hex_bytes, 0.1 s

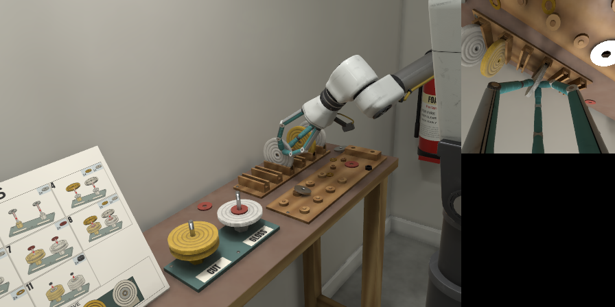R 104 436 1016, -50 73 46, -68 -1 -73, 8, tips 0 -18 200, 6 3 200, -5 3 200. Base. Camera 515, -4 39 92, 99 10 0

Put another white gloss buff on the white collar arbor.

7FC7FE7FE800800800F4E8008447E57AE7CE7CF8537CF7D4800800800
